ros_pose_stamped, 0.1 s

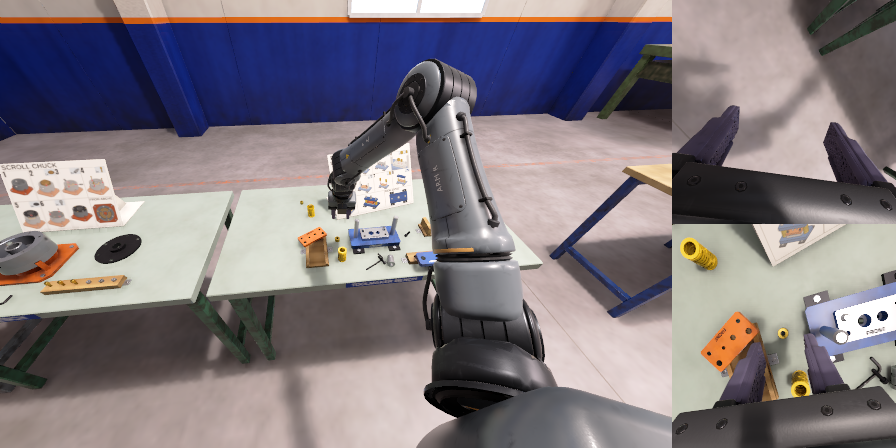R 357 -716 1038, 11 -30 -95, -95 -30 -2, 44. L 503 96 843, 23 -25 -94, -36 -92 16, 94. Base. Head -73 43. Camera 184 -79 1605, 21 -70 -68, -96 -29 0
right_pose: {position: {x: 0.3568, y: -0.7165, z: 1.0376}, orientation: {x: 0.795, y: -0.584, z: 0.136, w: 0.087}}
right_gripper: {position: 0.0440}
left_pose: {position: {x: 0.5029, y: 0.0957, z: 0.8435}, orientation: {x: 0.970, y: -0.170, z: 0.136, w: 0.105}}
left_gripper: {position: 0.0940}
base: {forward: 0.0000, left: 0.0000, turn_left: 0.000}
head: {pan: -1.278, tilt: 0.752}

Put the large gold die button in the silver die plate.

right_pose: {position: {x: 0.3659, y: -0.7124, z: 0.9995}, orientation: {x: 0.819, y: -0.546, z: 0.145, w: 0.095}}
left_pose: {position: {x: 0.5029, y: 0.0959, z: 0.8433}, orientation: {x: 0.970, y: -0.170, z: 0.136, w: 0.105}}
base: {forward: 0.0000, left: -0.0001, turn_left: 0.000}
head: {pan: -1.276, tilt: 0.752}
